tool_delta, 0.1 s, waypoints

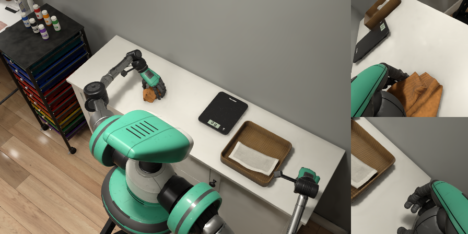R 416 1372 629, -2 100 1, 49 0 87, 34, tips 15 22 124, 21 71 126, 4 72 126, -13 72 122, -28 74 109. L -191 1514 1229, 0 100 -1, -79 1 61, 88, tips 15 3 124, 21 -99 126, 4 -101 125, -12 -101 122, -28 -100 104. Base. Camera 2328, -4 82 58, 100 5 0

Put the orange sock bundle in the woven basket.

R500500500500500500499t500500500i500500500m500500500r500500500l500500500 L500499502500500500481t500487500i500506499m500512500r500510499l500505502 B500500500
